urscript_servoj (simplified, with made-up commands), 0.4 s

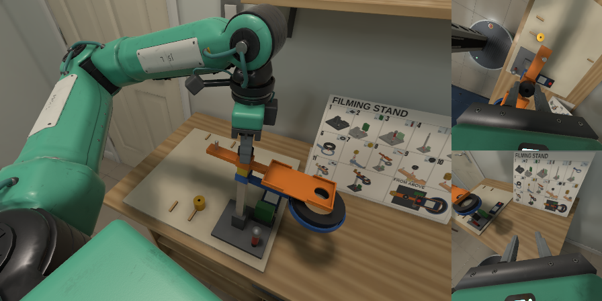R joints 58 98 -51 140 -81 39 -1, 441 -290 274, 55 56 -62, 71 -71 0, 36. L joints 99 50 -72 128 -70 106 -163, 409 192 308, 0 0 -100, 91 41 0, 31. Torso joints 603. Base. Head 34 42. Camera 122 46 601, 61 42 -68, 56 -83 0
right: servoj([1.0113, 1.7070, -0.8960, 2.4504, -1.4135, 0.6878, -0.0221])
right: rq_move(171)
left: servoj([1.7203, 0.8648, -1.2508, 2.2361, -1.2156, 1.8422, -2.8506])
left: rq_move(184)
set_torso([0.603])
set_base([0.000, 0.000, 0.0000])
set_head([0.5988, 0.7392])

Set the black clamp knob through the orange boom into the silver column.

left: servoj([1.7196, 0.8633, -1.2506, 2.2385, -1.2165, 1.8423, -2.8484])
left: rq_move(154)
set_base([0.000, 0.000, 0.0003])
